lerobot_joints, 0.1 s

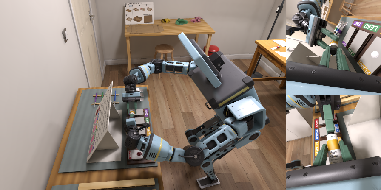R joints 125 29 -82 77 -60 56 -43, 642 -18 143, 10 78 -61, 99 -13 0, 33. L joints 104 20 -48 58 -53 76 -152, 649 32 150, -13 -97 -21, -13 23 -97, 18. Torso joints 258. Base. Camera 736 840 972, -15 -77 -63, -98 20 -1
{"right_j1.pos": 124.8, "right_j2.pos": 29.0, "right_j3.pos": -81.5, "right_j4.pos": 77.2, "right_j5.pos": -59.9, "right_j6.pos": 55.7, "right_j7.pos": -43.0, "right_grip.pos": 30, "left_j1.pos": 104.1, "left_j2.pos": 19.5, "left_j3.pos": -48.3, "left_j4.pos": 57.8, "left_j5.pos": -53.3, "left_j6.pos": 76.4, "left_j7.pos": -152.1, "left_grip.pos": 16, "t1.pos": 258.2, "forward.pos": 0.0, "left.pos": 0.0, "turn_left.pos": 0.0}

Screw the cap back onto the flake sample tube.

{"right_j1.pos": 124.8, "right_j2.pos": 29.0, "right_j3.pos": -81.5, "right_j4.pos": 77.1, "right_j5.pos": -59.8, "right_j6.pos": 55.7, "right_j7.pos": -43.0, "right_grip.pos": 29, "left_j1.pos": 104.3, "left_j2.pos": 19.1, "left_j3.pos": -48.2, "left_j4.pos": 57.1, "left_j5.pos": -53.3, "left_j6.pos": 76.8, "left_j7.pos": -152.9, "left_grip.pos": 14, "t1.pos": 258.2, "forward.pos": 0.0, "left.pos": 0.0, "turn_left.pos": 0.0}
